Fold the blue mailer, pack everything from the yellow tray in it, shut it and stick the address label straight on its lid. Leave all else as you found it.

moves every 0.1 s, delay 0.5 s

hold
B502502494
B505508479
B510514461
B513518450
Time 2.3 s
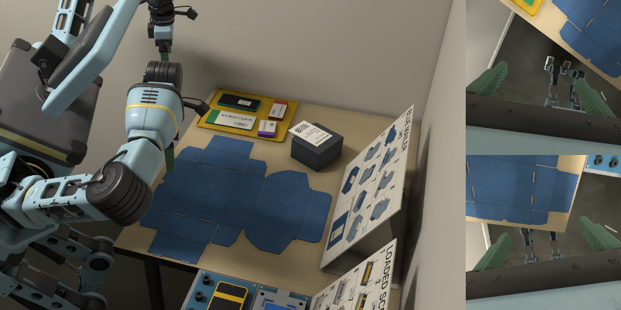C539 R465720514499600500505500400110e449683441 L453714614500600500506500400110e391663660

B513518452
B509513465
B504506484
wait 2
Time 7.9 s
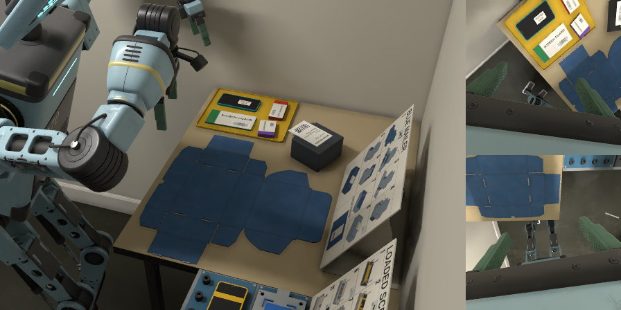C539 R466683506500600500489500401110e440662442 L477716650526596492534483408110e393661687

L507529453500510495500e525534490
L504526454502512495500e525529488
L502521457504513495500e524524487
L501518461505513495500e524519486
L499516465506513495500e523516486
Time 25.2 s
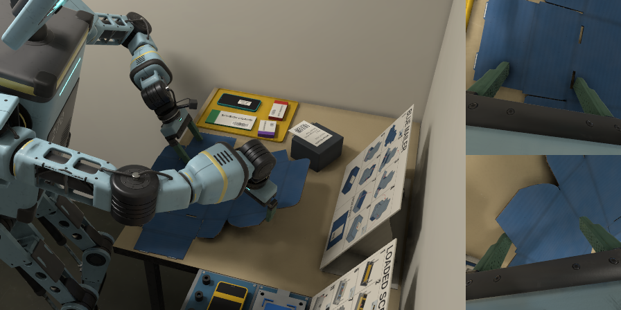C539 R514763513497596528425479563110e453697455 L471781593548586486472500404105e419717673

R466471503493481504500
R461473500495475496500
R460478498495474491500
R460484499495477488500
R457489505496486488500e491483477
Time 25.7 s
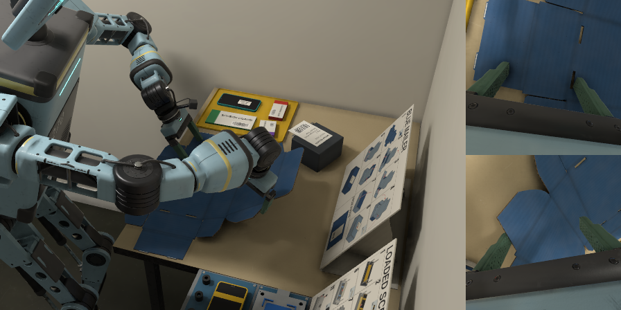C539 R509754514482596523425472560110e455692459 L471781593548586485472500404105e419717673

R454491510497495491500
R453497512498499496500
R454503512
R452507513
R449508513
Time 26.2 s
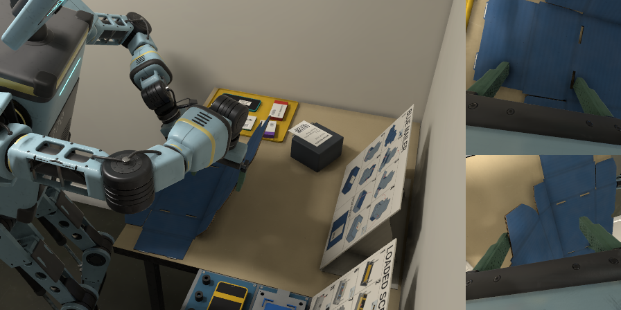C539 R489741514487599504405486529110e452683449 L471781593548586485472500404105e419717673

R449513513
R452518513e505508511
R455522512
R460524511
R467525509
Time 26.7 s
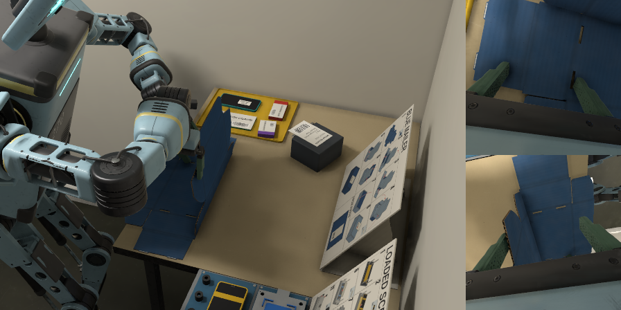C539 R464739520496600501403496525110e450679444 L471781593548586485472500404105e419717673

R478521506
R501501500
R525481494
R545471490
R553472488e493479482
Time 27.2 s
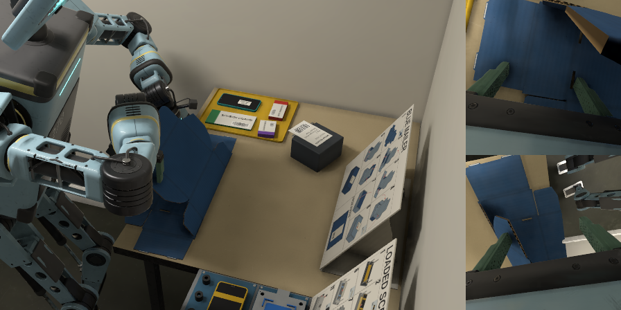C539 R438749526496600501403496525110e453685450 L471781593548586485472500404105e419717673

R558478486e493483486
R557486482500500499500 L501512501
R539495468500500497500 L501502501
R515506455499500496500 L502491500501498503500
R493517463498500494500 L509488491503497511500
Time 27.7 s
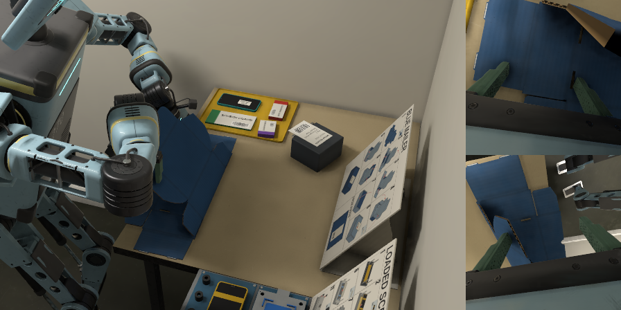C539 R442746525496600501403495525110e452684448 L471781593549586485472500404105e419717673

R478527484498500494500 L516492480505498520500
R471535505498500495500 L521499476506499526500
R470538520498500495500 L523502475506499526500
R471537530499500494500e519522532 L525503473506499522500e543502451
R475535535499500494500 L523505474504500517500
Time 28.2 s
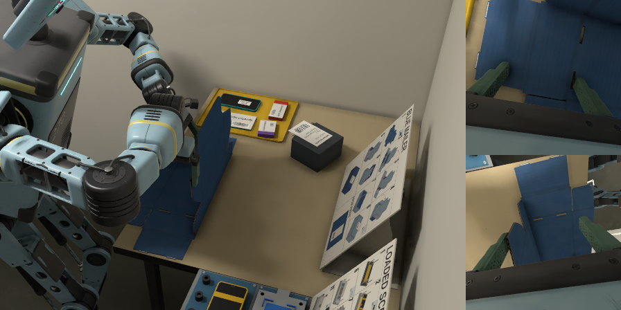C539 R464741511498600501403498525110e445680436 L471780594547587487473500404105e420717673

R481534540499500495500 L515508483502500510500
R486538546498499498500 L506512495
R491539549 L502513501
R496532548500500503500 L501511501
R499521538 L500510500
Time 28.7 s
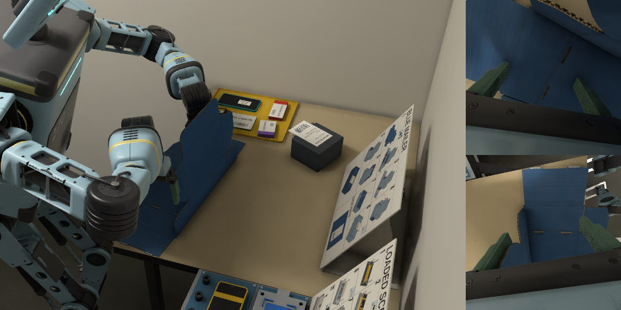C539 R450758514510599497404510524110e447689439 L482778582509600498475500403105e443719652

R499513526 L500514500
R501507513 L498514500
L496514501
hold
R501500500 L496514501500500501500
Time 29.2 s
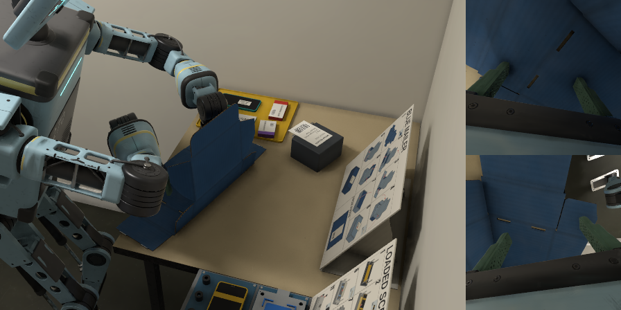C539 R443773538518598495405519524110e455703468 L486782578500600500475500403105e447721644

hold
hold
R505508524498522497500e498511534
R508516544497540494500
R506516535496531493500
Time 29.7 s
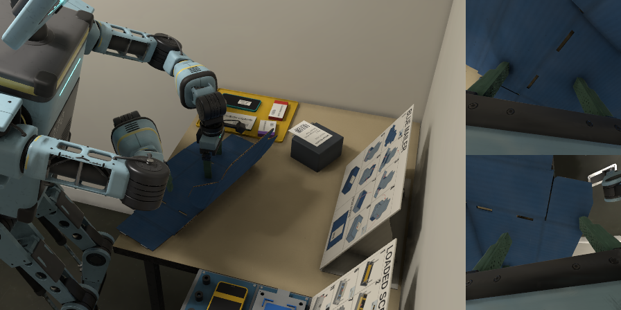C539 R443777544517598496405518524110e455706474 L486782578501600500475500403105e447721644

R506511511496512493500
R508505496497502494500
R509499494497500495500
R508495495
R506493497499500498500
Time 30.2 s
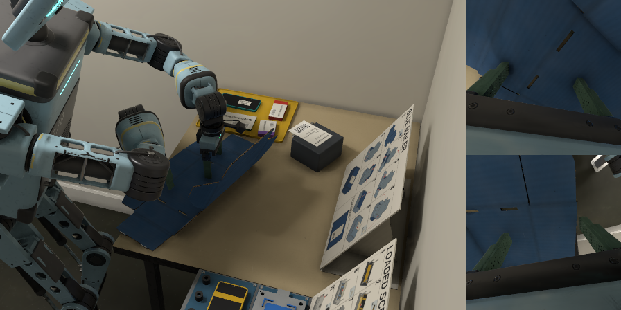C539 R445781556519597486419523554110e453711487 L486782578501600500475500403105e447721644

R505491497
R506489496
R507488496501500502500
R508488496504500506500
R510488495507501508500
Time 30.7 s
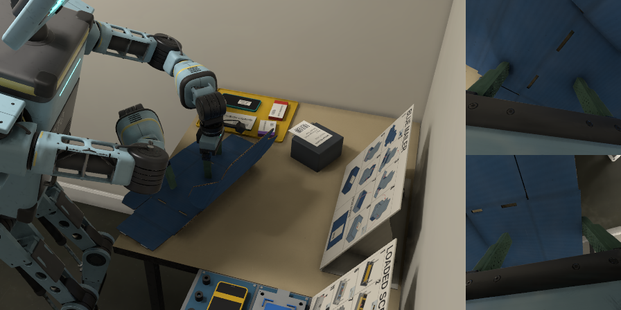C539 R447781555526595480424533557110e452712493 L486782578501600500475500403105e447721644

R512488493508501510500
R514488492508501510500
R515489491507501509500
R517492489505501506500
R519494487503500504490
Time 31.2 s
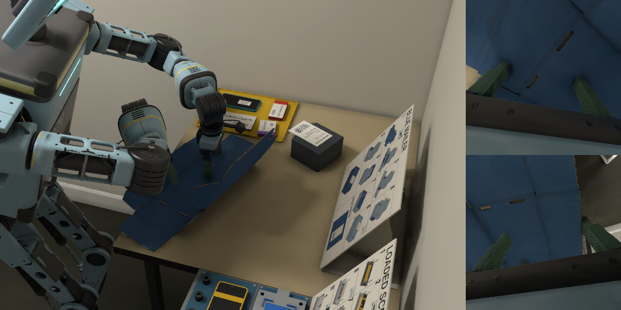C539 R449776553521597484422526557110e454709489 L486782577501600500476500403105e447721644

R521498486502500502500
R522502485500501500484
R521507485
R520511486499501500484
R518518488
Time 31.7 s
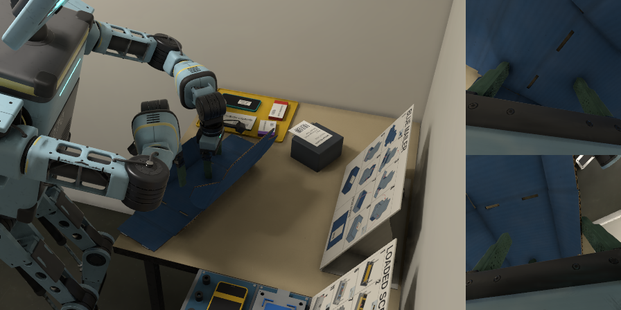C539 R455770549505600497420506560110e454707475 L486782577501600500476500403105e447721644

R514518490
R502505499
R491489507
R480474515
R475466518500498499460
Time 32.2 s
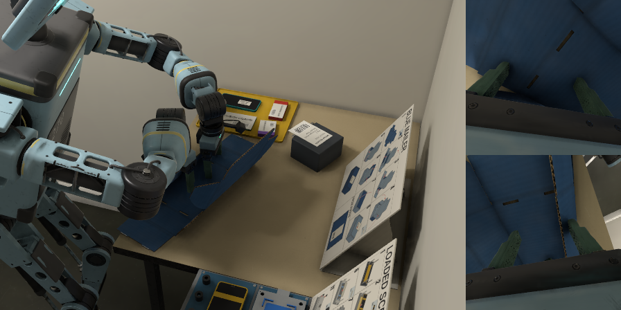C539 R464772543502600498420503560075e454706468 L486782577501600500476500403105e447721644

R474472510500491499460
R476484499499483499460
R480493493499477499460
R484497494500474500464
R486498496500472500500
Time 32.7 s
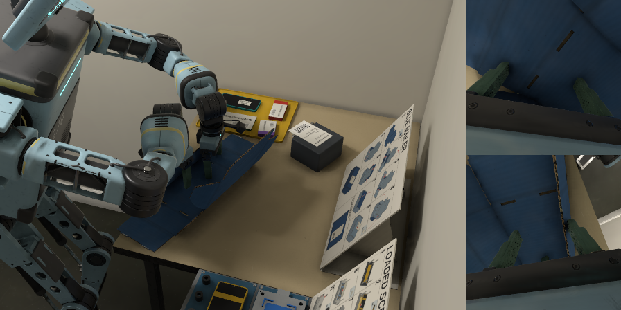C539 R460767546503600497420504560072e454706470 L486782577501600500476500403105e447721644

R486499496500472500500
R485500496500472500500e501492495
R485501496500472500500
R485502495500472499500
R485503495500472499500
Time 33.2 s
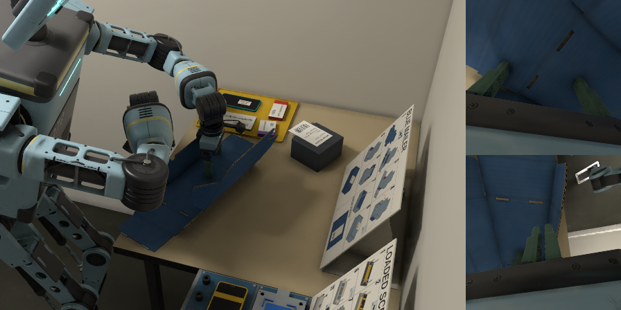C539 R448760545506600499404506526000e456701469 L486782577501600500476500403105e447721644

R486503496500472500500
R486502497500473500500
R486502496500473500500
R485503495499473499500
R481503495500475499500
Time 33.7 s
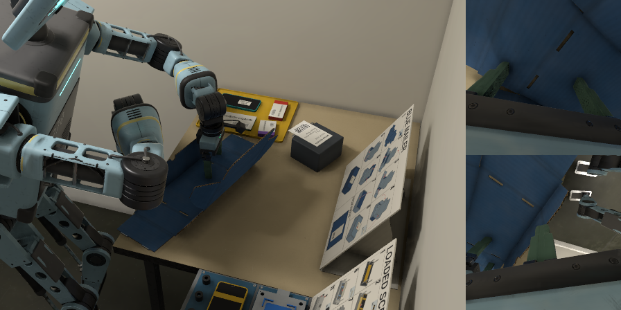C539 R440760542507600503404507474000e456698467 L486782577501600500476500403105e447721644

R479504494500479500500
R486503496500488500500
hold
hold
hold
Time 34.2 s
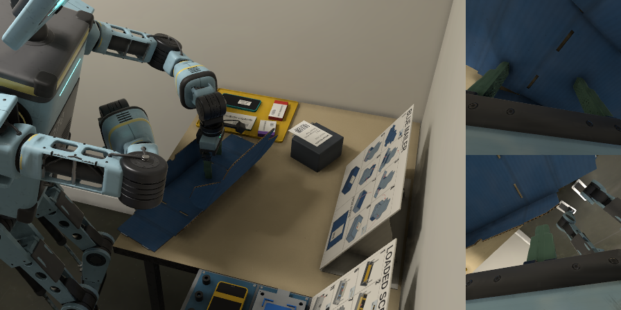C539 R431761540506600506429509430000e456696466 L486782577501600500476500403105e447721644

R501500500
R502500499 L497514500
R507500495500499501500 L500514497500500501500
R512500490500498501500 L505514492500498501500
R514499486500497500500 L510514488500497501500
R515500485e497490482 L512514486500497500500
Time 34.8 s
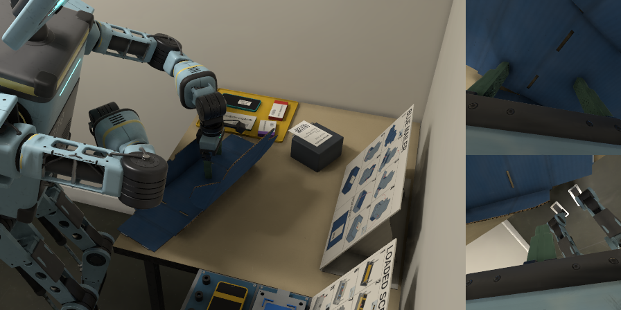C539 R426762539506600507440509420000e456696466 L486782577501600500476500403105e447721644

R516500485500498500500 L513515487500497500500
R515500487500498500500 L511515489500497500500
R514500486500497500500
R498500504500500500500 L501501500500500500500
hold
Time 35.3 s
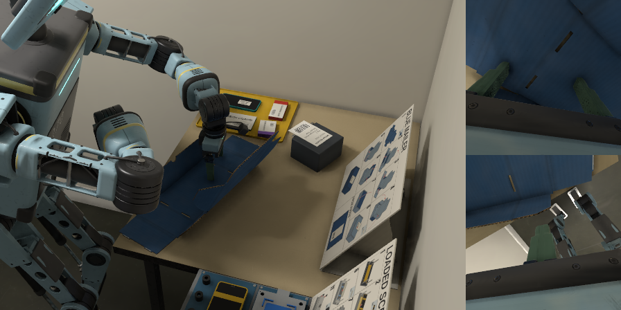C539 R430762534505600507443509419000e455694460 L488782575499600500479500402105e448721641

hold
hold
hold
hold
R495507504500502501500 L500504500
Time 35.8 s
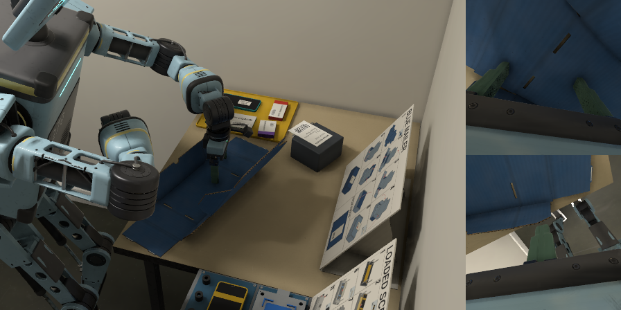C539 R433762531505600508444509417000e453691453 L491782572499600500480500402105e450722637

R490514508500503501500 L500506500
R493525506 L500508501
R501532500500501500500 L500510501
R513523490 L500511501
R524507483
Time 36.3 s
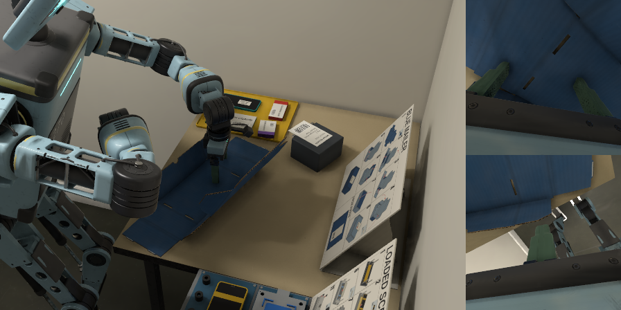C539 R433761532505600507444509418000e454692455 L491782572500600500480500402105e450722637

R534496482
R539495487e497483483
R542499501
R541506514
R533512525
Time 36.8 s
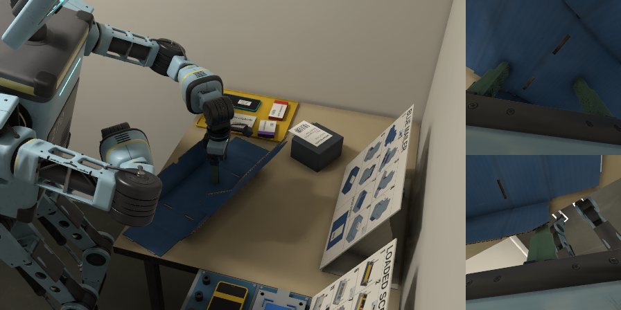C539 R434773531505600507441509419000e453699456 L491782572500600500480500402105e450722637

R523515531
R509515534
R499517533
R494518527
R496506516
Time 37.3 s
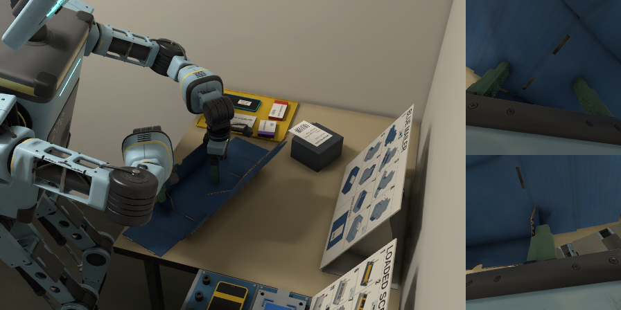C539 R454773530505600507441508419000e452694452 L491782572500600500480500402105e450722637

R508482499
R519463488501501501500
R520457482501509502500
R511463483501518505500
R505470485502524507500e497484481
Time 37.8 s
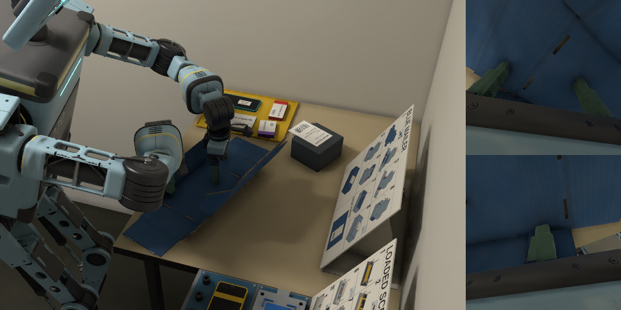C539 R457779545505600506441508420000e455700468 L491782572500600500480500402105e450722637

R504474485502527507500
R504477484502528507500
R505478482502529507500
R505480481502529507500
R505480481502528508540
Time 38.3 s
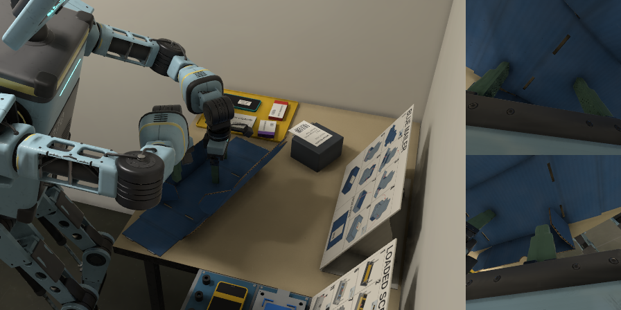C539 R463761539502600508428507431000e456691461 L491782572500600500480500402105e450722637

R505480481502528508500
R505480481502529507500
R505480480502529507500
R505481480502528507500e487489478
R506482480502528507500
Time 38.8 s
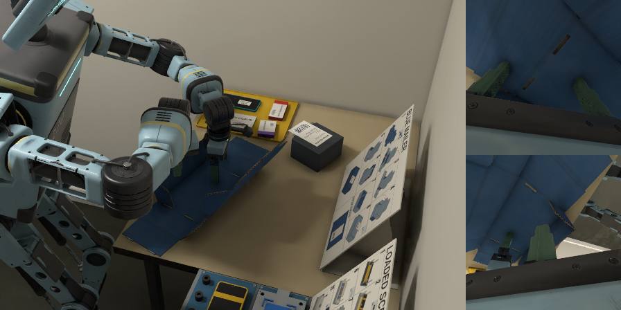C539 R465749530495599513403497478000e452686449 L491782572500600500480500402105e450722637

R508482480502528508500
R512487479502528508500
R517492479502528507500
R520498479502528507500
R521502480502529507500
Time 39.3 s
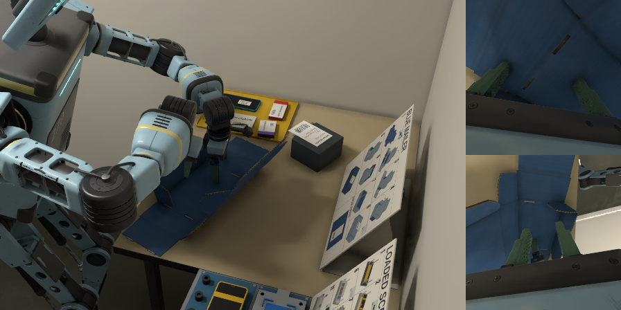C539 R467738519491597521406485530040e446682437 L491782572500600500480500402105e450722637

R522503481502529507500
R523504481502528507500
R525505479502526507500e493500493
R525505479502522506500
R516503486501513503500
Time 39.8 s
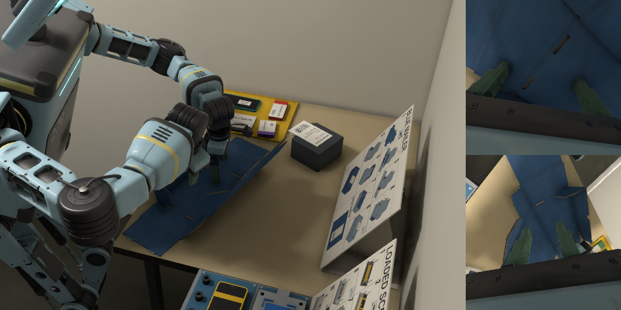C539 R474733508491595530437471572040e439680427 L491782572500600500480500402105e450722637

R506502495500505501500
hold
hold
R501513505499500500490
R501525510499501501500
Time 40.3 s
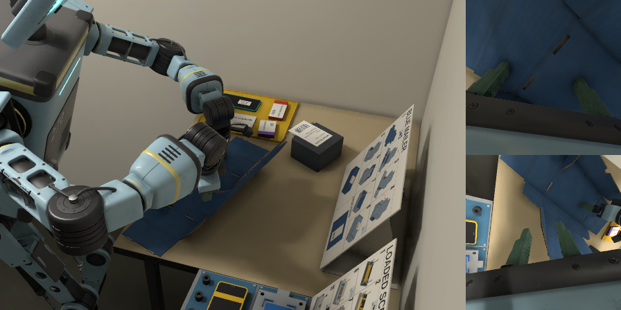C539 R486735497495593536480464591040e435681423 L491782572500600500480500402105e450721637

R500531513499502501500
R501528511499502500478
R501518507
hold
R501501500
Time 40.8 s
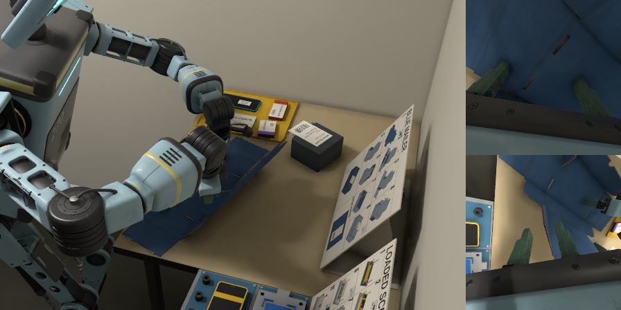C539 R486738498496593535482464592031e435682423 L491782572500600500480500402105e450721637

R501501499501499500500
R501501497505490498500
R502501494510481496500
R502502493512476495500
R503502494512476494500
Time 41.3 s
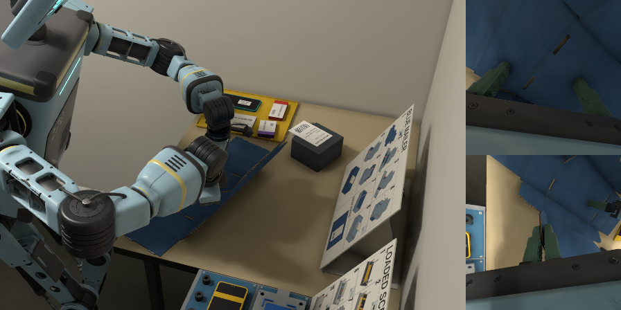C539 R486747502496594535484465592006e438687426 L491782572500600500480500402105e450722637

R503503495512476494500
R503503496513476494500
R504504497513476493497
R505504499513476493500
R505504502514476493500e509510511
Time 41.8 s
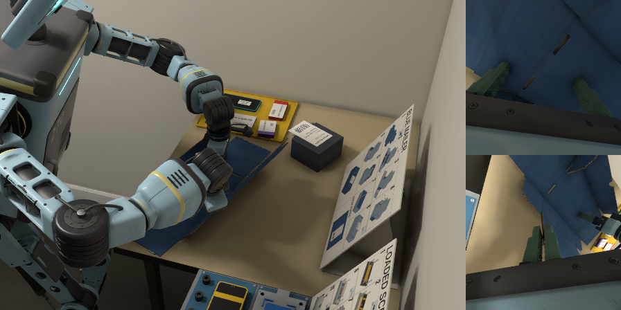C539 R486748499490588546458455579006e435691423 L491782572500600500480500402105e450722637

R505505504513477494505
R504504504508485497500
hold
hold
hold
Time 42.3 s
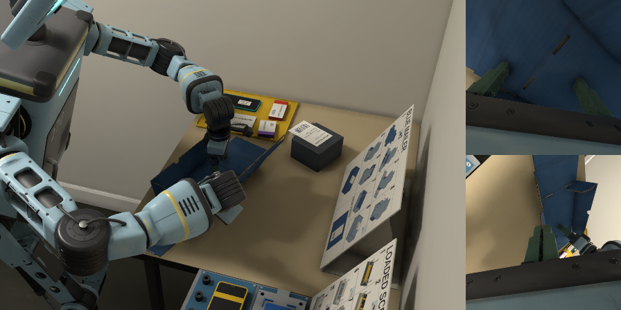C539 R488749496478578558425448541003e434697424 L491782572500600500480500402105e450721637

R501501500500500500500 L501501500
hold
R501500500
L500501500
hold
R501501500502496499500 L500503500
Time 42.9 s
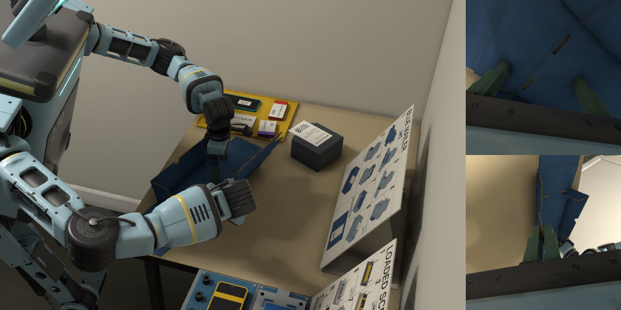C539 R489750497471574561417449522006e437700428 L491782572500600500480500402105e450722637

R501503501508488497500 L499507500
R501504501509488497500 L498510500
R500503499500503503500 L498511500
R499502497490518508524
R499500497486524509500
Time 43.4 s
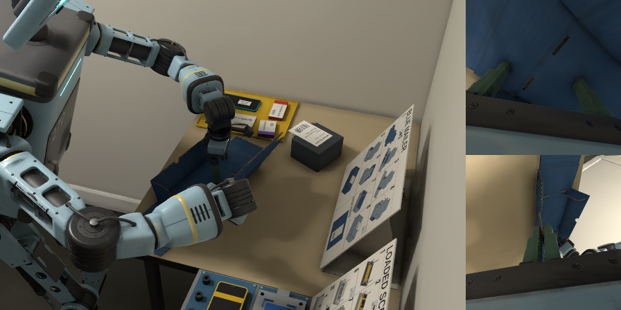C539 R489750497471574561417449522006e437700428 L492782572500600500480500402105e450722637

R496499492488520507500
R489500480492506501500
R484503473493492494500
R487502479492482489500
R491501487491477486500
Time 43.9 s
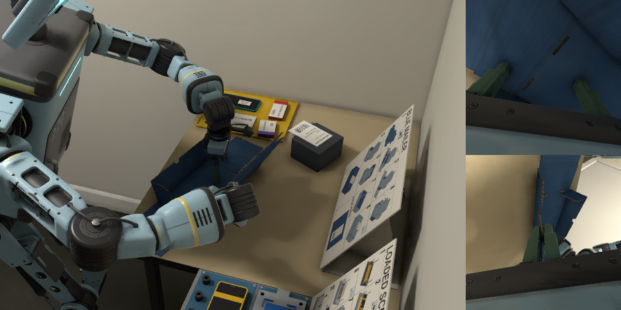C539 R489750497470573562418447522012e437701428 L492782572500600500480500402105e450722637

R491501492491476485500
R489502495491476485469e498489496
R488503500490476485500
R489503504490476485500
R490503507490476486500
